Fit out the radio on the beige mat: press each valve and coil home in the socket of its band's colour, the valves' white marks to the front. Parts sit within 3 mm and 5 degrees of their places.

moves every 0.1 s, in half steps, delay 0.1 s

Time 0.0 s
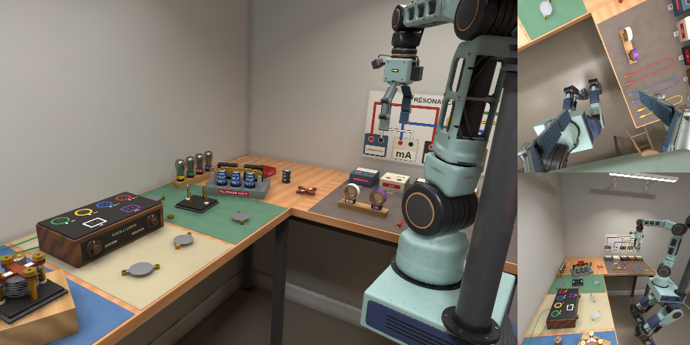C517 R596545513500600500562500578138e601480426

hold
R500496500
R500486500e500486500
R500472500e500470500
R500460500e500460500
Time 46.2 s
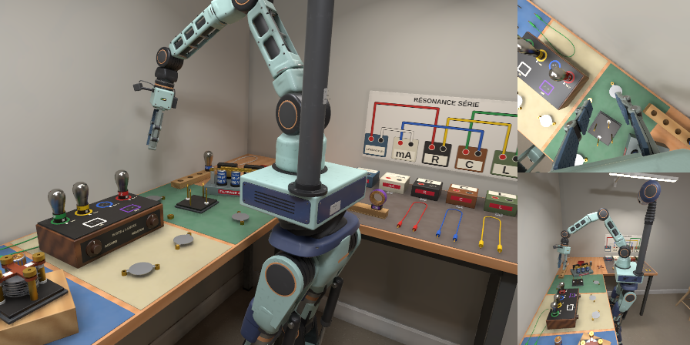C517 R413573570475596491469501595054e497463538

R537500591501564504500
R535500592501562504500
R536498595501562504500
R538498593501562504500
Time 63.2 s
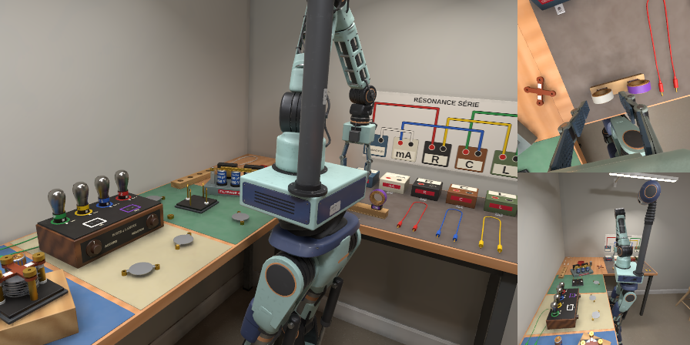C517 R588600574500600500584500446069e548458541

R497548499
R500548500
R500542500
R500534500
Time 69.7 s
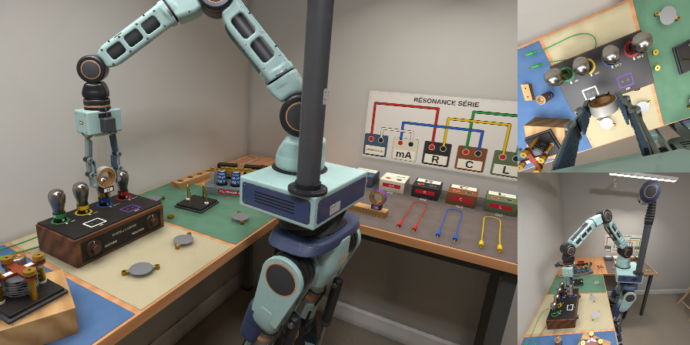C517 R401581493501600500559499580053e473467507

R486542479499494503500
R497524497
R500508500
hold
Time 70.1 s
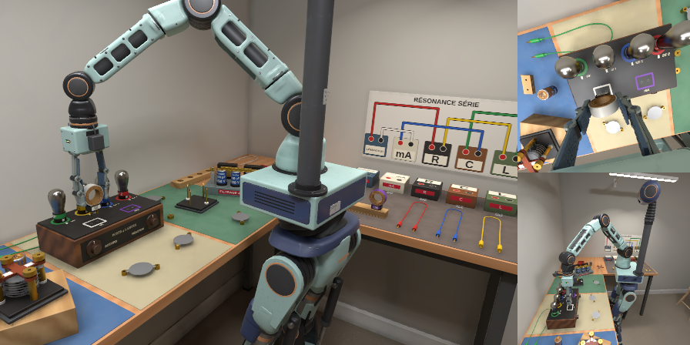C517 R395590483500600501552499586053e467473504

hold
R499510503
R499520503
R498522501
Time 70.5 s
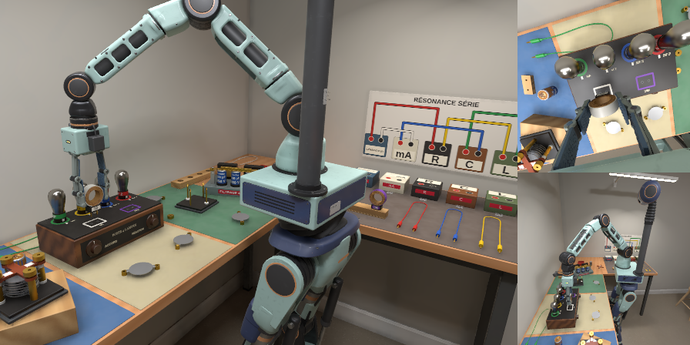C517 R395591483500600501552500586053e467473504

R500520500
R500518500
R500516500
R500514500498500501500
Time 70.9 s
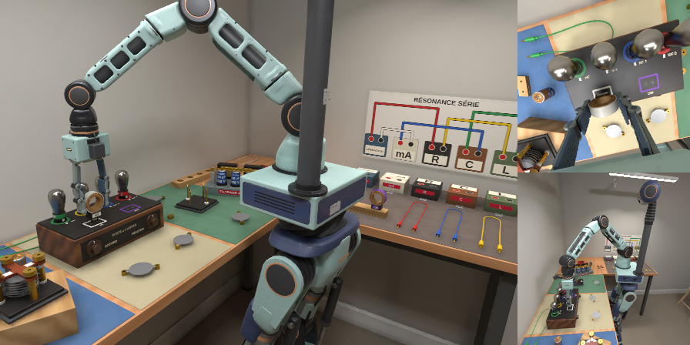C517 R395596484500600501552500586053e465475504

R500512500
R500512500
R500510500
hold
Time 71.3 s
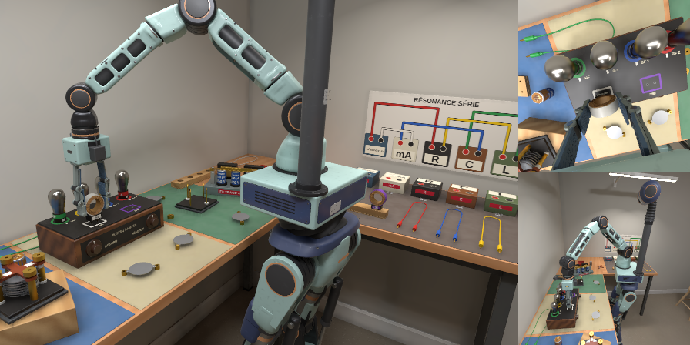C517 R395597483500600500552500586053e464476504

hold
R500512500
R500520500
R500524500
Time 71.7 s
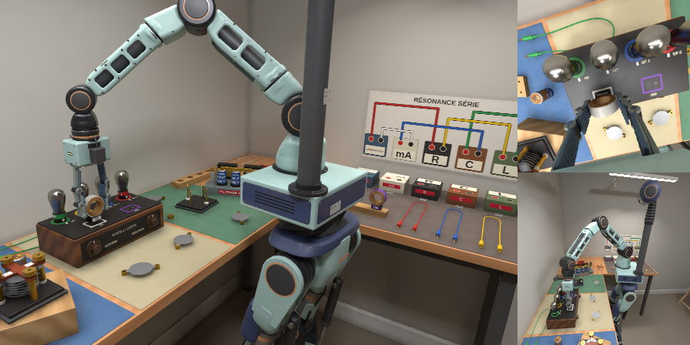C517 R395598483500600500552500586053e464477504

R500530500
R500534500e488518507
R500536500
hold
